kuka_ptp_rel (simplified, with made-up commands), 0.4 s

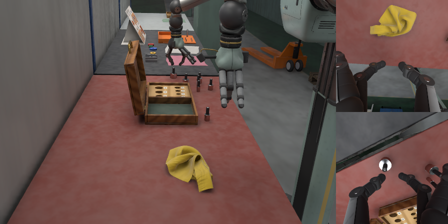R joints 89 54 -120 58 -65 16 -63, 546 -543 95, -5 2 -100, -94 33 5, 28, tips 0 -24 145, 23 102 129, 0 22 147, -23 102 129. L joints 132 67 -138 112 -77 11 -140, 450 419 258, 0 0 -100, 0 -100 0, 28, tips 0 24 145, 23 -101 131, 0 -22 147, -23 -101 131. Torso joints 846. Base. Camera 654 1370 611, -3 -92 -40, -100 2 2

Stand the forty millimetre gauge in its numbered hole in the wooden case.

R: PTP_REL {A1 -1.88, A2 -2.33, A3 1.18, A4 -7.04, A5 -0.44, A6 2.66, A7 4.76}
R: GRIP(28.2)
L: PTP_REL {A1 0.09, A2 0.11, A3 -0.01, A4 0.12, A5 -0.07, A6 -0.05, A7 0.02}
L: GRIP(28.0)
